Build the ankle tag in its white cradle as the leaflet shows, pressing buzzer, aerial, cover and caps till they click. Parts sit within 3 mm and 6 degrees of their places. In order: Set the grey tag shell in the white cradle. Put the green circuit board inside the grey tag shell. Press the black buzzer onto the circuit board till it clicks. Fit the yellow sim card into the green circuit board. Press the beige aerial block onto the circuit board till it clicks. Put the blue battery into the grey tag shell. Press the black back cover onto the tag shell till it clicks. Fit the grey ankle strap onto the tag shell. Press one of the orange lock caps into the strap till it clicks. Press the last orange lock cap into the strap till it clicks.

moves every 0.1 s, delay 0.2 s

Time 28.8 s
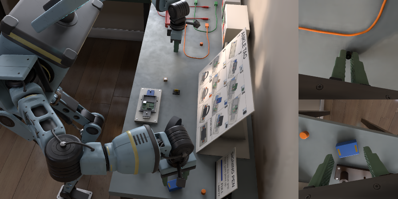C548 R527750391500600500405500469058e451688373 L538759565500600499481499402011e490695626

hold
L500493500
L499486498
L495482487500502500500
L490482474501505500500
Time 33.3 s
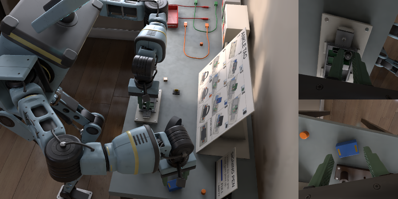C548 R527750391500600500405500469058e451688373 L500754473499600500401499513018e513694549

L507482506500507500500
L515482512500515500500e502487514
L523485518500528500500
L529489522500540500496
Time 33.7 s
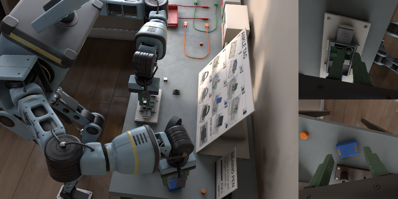C548 R527750391500600500405500469058e451688373 L501749474499600500402499518018e514692551

L531493524500546500500
L530496523500547500500
L528498522500547499500e501499520
L528500522500547499500e500497520
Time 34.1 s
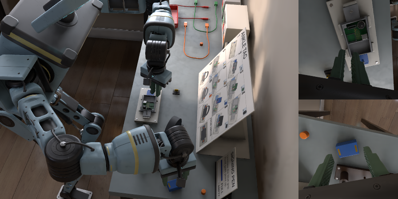C548 R527750391500600500405500469058e451688373 L513744483499600500425499566014e515690560

L529504523500544499500
L531508524501541500500
L525512519501528500500
L516512512500514500500
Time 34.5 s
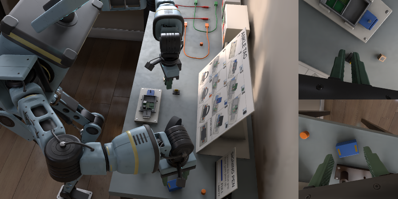C548 R527750391500600500405500469058e451688373 L526744492500600500484500599014e515690569

L508509506
L503503502500501499500
hold
hold
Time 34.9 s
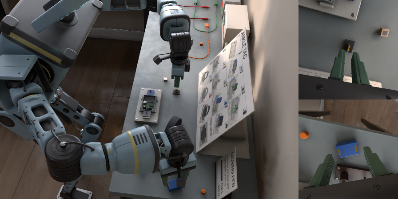C548 R527750391500600500405500469058e451688373 L534749498500600500511500599014e515693573

L500500500
hold
L500501500
L500507500500501500500
L499514500500502501500
L499517500500502501500
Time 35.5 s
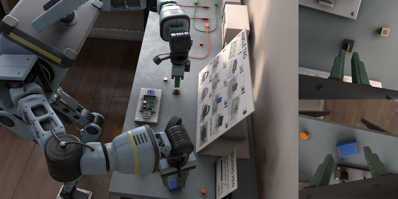C548 R527750391500600500405500469058e451688373 L534749498501600500511500599014e515693574

L500517500
L500512499
L500507499
L500503500
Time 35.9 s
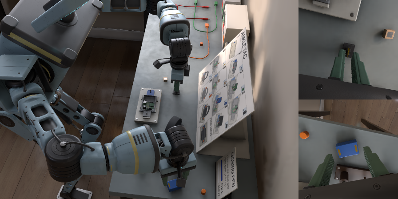C548 R527750391500600500405500469058e451688373 L534755498500600500514500599014e515697573

hold
hold
L500500500500500500486
hold
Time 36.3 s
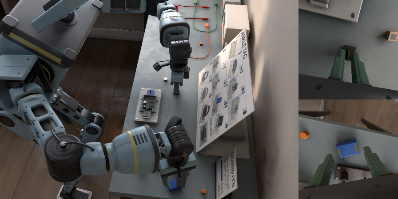C548 R527750391500600500405500469058e451688373 L534757498500600500514500599014e515698573

hold
hold
hold
hold
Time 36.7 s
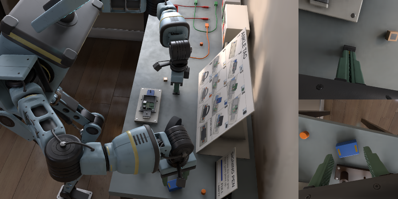C548 R527750391500600500405500469058e451688373 L534757498500600500514500599001e515698573

L500492500
L499485499
L491479491e501486494
L479478481
L467481469
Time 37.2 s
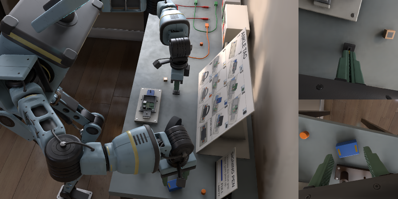C548 R527750391500600500405500469058e451688373 L534754498500600500514500599001e515697573

L459487460
L456496457e498496461
L457503459e496499459
L467510469e496504470
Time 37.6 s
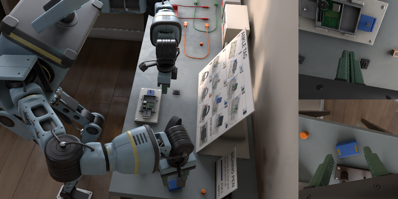C548 R527750391500600500405500469058e451688373 L518746484500600500514500599001e515692563

L479514481
L490510491
hold
hold
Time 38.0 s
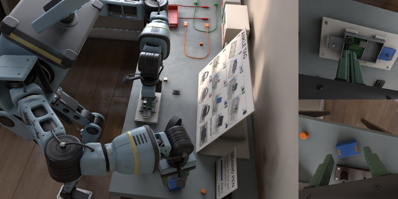C548 R527750391500600500405500469058e451688373 L505750472500600501514499599001e513693549

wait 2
L501505500
L501509501
L501510501
L500508500
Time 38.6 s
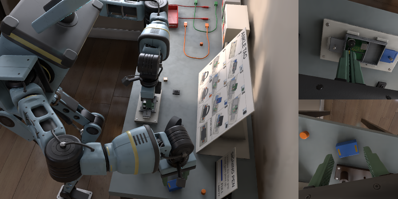C548 R527750391500600500405500469058e451688373 L505751472500600500514500599001e513694549

L500505500
hold
hold
L500501500
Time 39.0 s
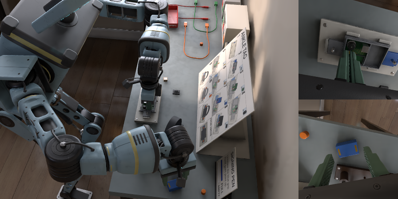C548 R527750391500600500405500469058e451688373 L505754472500600500514500599001e513696549

L500500500500500500510
L500500500500500500508
hold
hold
hold
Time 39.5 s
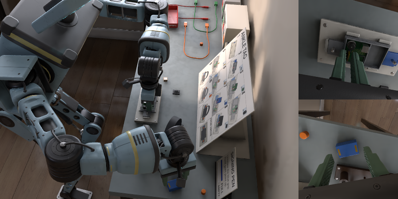C548 R527750391500600500405500469058e451688373 L505754472500600500514500599010e513696549

hold
L500492500
L501485502
L504481511500499500500
L509482523500498500500
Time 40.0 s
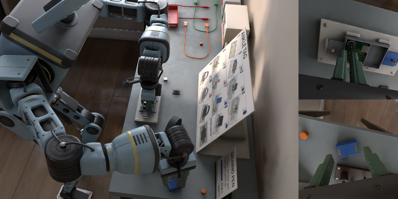C548 R527750391500600500405500469058e451688373 L505753472500600500514500599008e513695549

L515486538500496500500e504489538
L519490549500495500518
L521495554500495500500
L520501554500494500500
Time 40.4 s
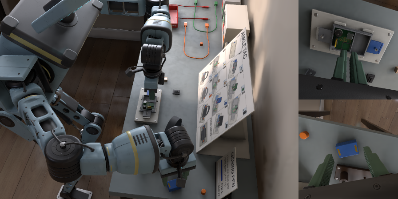C548 R527750391500600500405500469058e451688373 L509746482500600500510500599008e515691559

L520505553500494500500
L519509550501495500500e491503547
L514513538e492503533
L509513523
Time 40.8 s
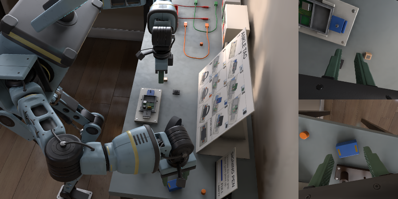C548 R527750391500600500405500469058e451687373 L519745505500600499502501600026e514692583

L504508510
L501503503
hold
L500500500500499500500
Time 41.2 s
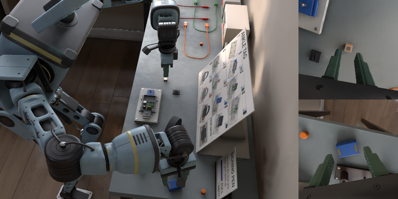C548 R527750391500600500405500469058e451688373 L523750517500600500499500600026e511694593

hold
hold
L500508499500501500500
L500515499
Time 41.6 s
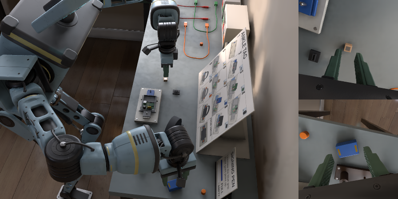C548 R527750391500600500405500469058e451688373 L523750517500600500499500600026e511694593

L500518500
L501516500
L500512500
L500507500
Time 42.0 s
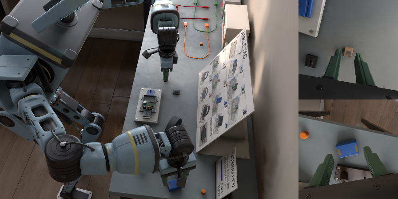C548 R527750391500600500405500469058e451688373 L523756516500600500499500600026e511697593

hold
hold
L500500500500500500474
hold
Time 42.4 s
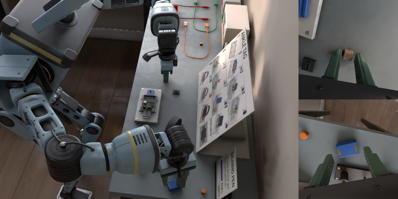C548 R527750391500600500405500469058e451688373 L523759517500600500499500600026e511699593

hold
hold
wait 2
L500493500
L499485497
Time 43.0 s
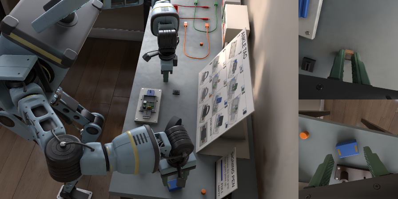C548 R527750391500600500405500469058e451688373 L523759517500600500499500600015e511699593

L495478486500501500500
L489476472500503500500e507486476
L483479455500505500500e510486459
L479485444500506500500e510492445
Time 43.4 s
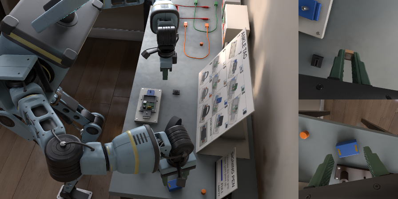C548 R527750391500600500405500469058e451688373 L522752512500600500501500600015e512696591

L477494439500507500500e506496440
L478499441499507500500
L483508455499504500500
L489514471500502500500
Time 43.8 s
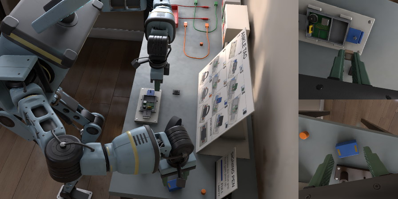C548 R527750391500600500405500469058e451688373 L512746488500600500510500599015e515692569

L496510486
L499504496
hold
hold
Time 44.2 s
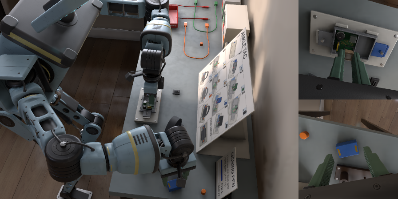C548 R527750391500600500405500469058e451688373 L508750477500600501513499599015e514694555

hold
R501508502 L500504500
R501515504500499500500 L500509501
R501518503 L500511501
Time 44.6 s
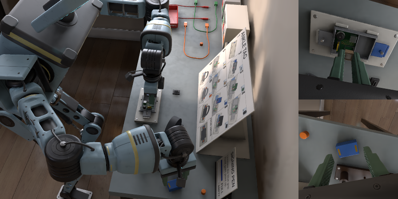C548 R527750391500600500405500469058e451688373 L508751477500600500513500599015e514694555

R501516501 L500509500
R500512500 L500509500
R500507500 L500510500
L500511500
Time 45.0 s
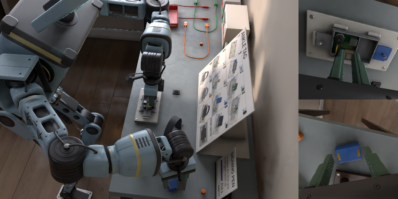C548 R527757392500600500405500468058e452691374 L508754478500600500513500599015e514696555

L500510500
R500501499500500500473
hold
hold
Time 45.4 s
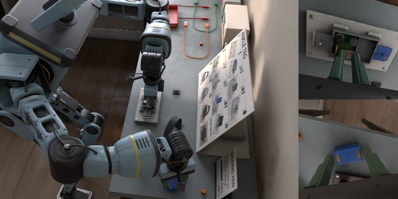C548 R527758392500600500405500468058e452691374 L508754478500600500513500599015e514697555

R501500500
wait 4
R502501499
hold
hold
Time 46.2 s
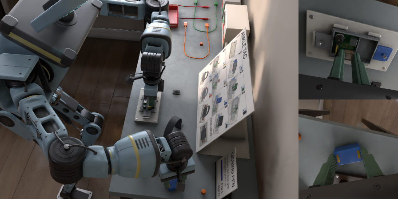C548 R527758392500600500405500468046e452692373 L508754478500600500513500599015e514697555

hold
L500505500
L500501500500500501510
L500500500500500500505
hold
R500500500
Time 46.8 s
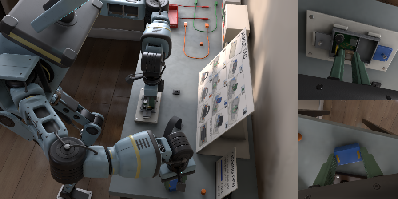C548 R527758392500600500405500468046e452692374 L508754478500600500513500599020e514697555

hold
hold
R500493500 L500492500e500493499
R499484500 L501485502500499500500e501489504
R496473501 L507484513500497501500e502490514
